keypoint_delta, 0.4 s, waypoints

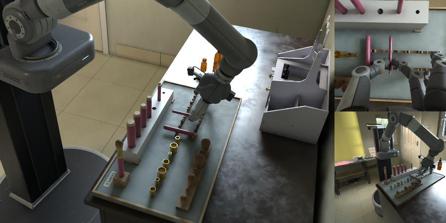R 120 810 964, -39 92 10, 35 4 94, 2, tips 0 -14 175, 30 109 169, 0 12 178, -30 109 168. Base. Camera 865, 2 64 77, 100 -3 0

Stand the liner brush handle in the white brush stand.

R455448546557515459560518448t500509497i500489507m500486494r500488507 B500500500
